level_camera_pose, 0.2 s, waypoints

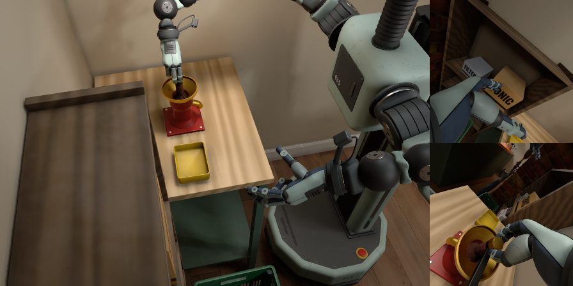R -133 830 921, -1 100 0, 12 0 -99, 20, tips 14 25 104, 19 58 105, 5 55 104, -8 34 52. L 88 636 431, -71 22 67, 58 -35 74, 81, tips 13 11 103, 20 -89 104, 5 -89 105, -9 -33 56. Base. Camera 1833, -1 78 62, 100 2 0
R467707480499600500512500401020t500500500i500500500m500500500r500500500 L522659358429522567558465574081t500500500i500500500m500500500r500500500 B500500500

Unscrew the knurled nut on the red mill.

R467708480499600500551501414005t500506499i500494499m500496499r500500498
